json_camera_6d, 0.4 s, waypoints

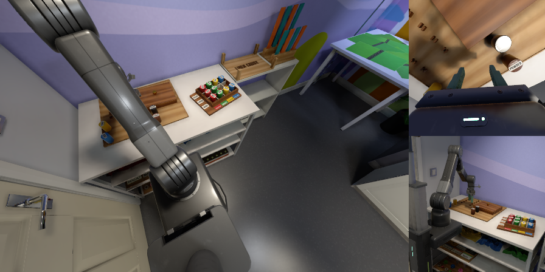R -405 -173 810, 1 51 86, 99 10 -7, 58. Base. Camera 720, 0 -51 -86
{"arm": {"position": [-0.405, -0.173, 0.810], "rotation": [0.121, -0.855, 0.504, 0.993, 0.101, -0.066], "gripper": 0.058}, "base": [0.000, 0.000, 0.000]}

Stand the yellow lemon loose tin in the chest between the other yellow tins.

{"arm": {"position": [-0.539, -0.121, 0.779], "rotation": [0.120, -0.854, 0.507, 0.993, 0.103, -0.061], "gripper": 0.058}, "base": [0.000, 0.000, 0.000]}
